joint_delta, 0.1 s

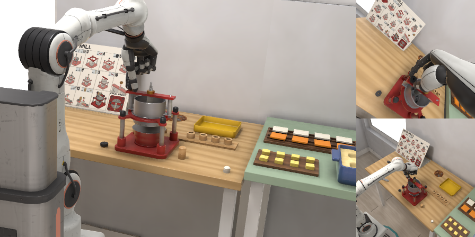R joints 13 -9 95 -10 68 -34, 572 -68 220, 0 -1 -100, 100 0 0, 0, tips 6 52 176, 38 80 178, 9 63 98, -14 58 89, -31 58 79. Torso joints 285. Base. Camera -944 -441 596, 95 13 -30, 16 -98 8

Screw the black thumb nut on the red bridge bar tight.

R500500500500500501501t509503499i494496498m500500499r500500500l500500500 B500500500
